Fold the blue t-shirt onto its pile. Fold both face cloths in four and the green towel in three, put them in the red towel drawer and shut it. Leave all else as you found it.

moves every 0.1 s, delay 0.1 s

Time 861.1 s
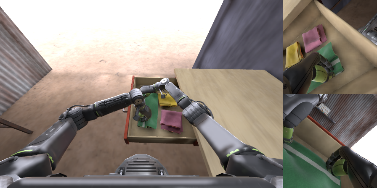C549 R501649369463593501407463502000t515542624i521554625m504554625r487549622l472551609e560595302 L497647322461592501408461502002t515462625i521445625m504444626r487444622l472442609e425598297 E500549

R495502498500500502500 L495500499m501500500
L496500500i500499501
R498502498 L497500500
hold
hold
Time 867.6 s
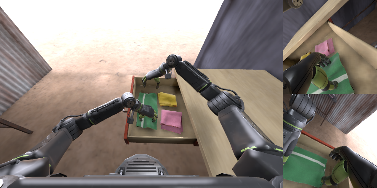C549 R518613366500600501403500526071t515504624i521590625m504590625r487590621l473592608e584579304 L508646319500600501400500502062t515492624i521415625m504414625r487414622l473412609e419606287 E500549

R501496498 L500501499
R500498499500501500500
hold
R500499499
hold
L500500499
L500501499
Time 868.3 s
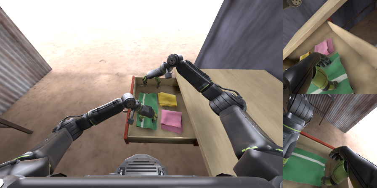C549 R518612366500600500404500528071t515504624i521590625m504590625r487590621l473592608e585579303 L508646319500600501400500502062t515492624i521415625m504414625r487414622l473412609e419606287 E500549

L499502499
L499502500
L500502500
L500501499
L500501499
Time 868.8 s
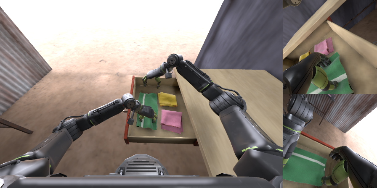C549 R518612366500600500404500528071t515504624i521590625m504590625r487590621l473592608e585579303 L508648320500600501400500502062t515492624i521415625m504414625r487414622l473412609e420607287 E500549

Li501499500
L500501499
hold
L499501499
hold
Lm499500501
L500501499
Lt500506500i500493500m499493501r500494500l500494499
Lt500512500i500486500m500486500r500489500l500491497
L501501499t500514499i500486499m500485499
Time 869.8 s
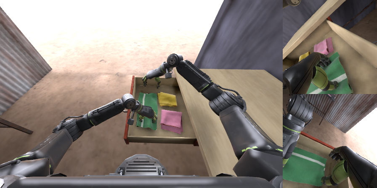C549 R518612366500600501404500528071t515504624i521590625m504590625r487590621l473592608e585579304 L509648320500600501400500502068t515494625i521411625m504411626r487410622l473408608e420607287 E500549

L502501499t500512499i500490499m500489499
Li500494499m500493499
L501501499t500506499
L501500499t500496501i500503501m501500500r500503500l500502501
L502500499t500486502i500509502m500505501
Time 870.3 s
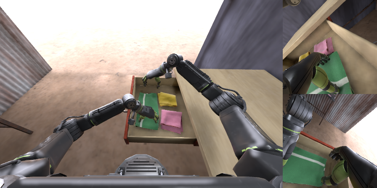C549 R518612366500600500404500528071t515504624i521590625m504590625r487590621l473592608e585579303 L509648319500600501400500502092t515506624i521398625m504400625r487404622l473403606e420607287 E500549

Lt501476502i500514502m500507501
L502501499t501475501i500514502m500507501
Lt501483500m500504500r500501500l500501501
L501501499t500495499i500505500m500502500r500503500l500503501
L501502499t500503499i500502499r500504500l500504502
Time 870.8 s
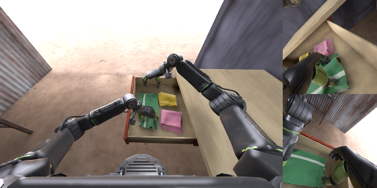C549 R518612366500600501404500528071t515504624i521590625m504590625r487590621l473592608e585579304 L511648320500600501400500502058t515483626i521412627m504408626r487407622l473407608e421607288 E500549

L501502499t500505499m500502500r500506500l500504501
L501501499t500503499i500503499m500504499r500508500l499505500
Lr500507500l500505500
Lm500503500r500505500l500504500
Lt500501500i500503500m500503501r500504500l500503500
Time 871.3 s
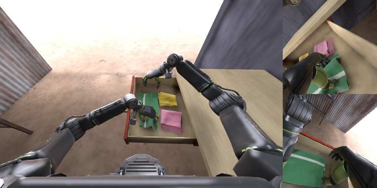C549 R518612366500600500404500528071t515504624i521590625m504590625r487590621l473592608e585579303 L511648320500600501400500502058t515487625i521414626m504412625r487417622l473415609e422607288 E500549

Lm500503500l500503500
Lr500502500
Lt500501500m500502500r500502500l500501500
L499501499l500501500
L498501499
L495501499t500502500r500498500l500498500
L493501499t500504500i500501500r500495500
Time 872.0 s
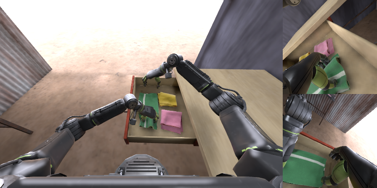C549 R518612366500600500404500528071t515504624i521590625m504590625r487590621l473592608e585579303 L511648319500600501400500502056t515487624i521415626m504415625r487420622l473418609e421607287 E500549

L493501499i500500499r500495500l500495500
L493501500t500504500l500496500
L493501500
L492501499t500503500i500501501
L492501499
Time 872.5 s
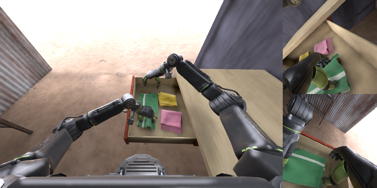C549 R518612366500600500404500528071t515504624i521590625m504590625r487590621l473592608e585579303 L508648319500600501400500502060t515490624i521415625m504415625r487416622l473413609e419607287 E500549

L493501500500500501500
L495500500500500502500t500502500
L497499499500500505500
L499498499500500508500
L501498499500499509500
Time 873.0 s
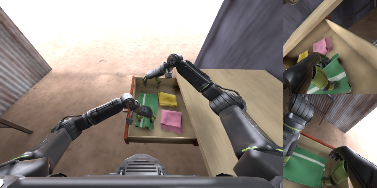C549 R518612366500600500404500528071t515504624i521590625m504590625r487590621l473592608e585579303 L506647320494600501400494502062t515492624i521415626m504415625r487416622l473413609e419605288 E500549

L501498499500499510500t500497500r500504500l500505500
L501497499500500510500t501491500i500503500m500502500
L502497499500500510500t501490500i500504500m500503500
L503497499500500510500t500502500i500500499m500500499r500497500l500495500
L503497499500500510500m500499500l500495500
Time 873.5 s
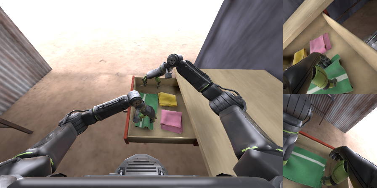C549 R518612366500600500404500528071t515504624i521590625m504590625r487590621l473592608e585579303 L506646319476597500403476501052t516485625i521417625m504417625r487419622l473416609e427602294 E500549

L503497499500500510500
L503497499500501510500
L503498499500501508500i500498501
Lm500499500
L500499499r500499500
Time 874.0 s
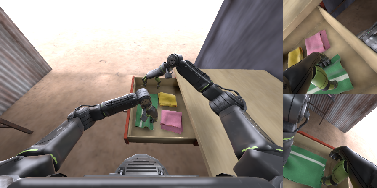C549 R518612366500600500404500528071t515504624i521590625m504590625r487590621l473592608e584579303 L507645320462593500407462502059t515491624i521416626m504416625r488416622l473413609e434599298 E500549

Li501498500m500498500
hold
L500500499
L502500499
L504501499i500498500
L505501499m500499501
L505501499
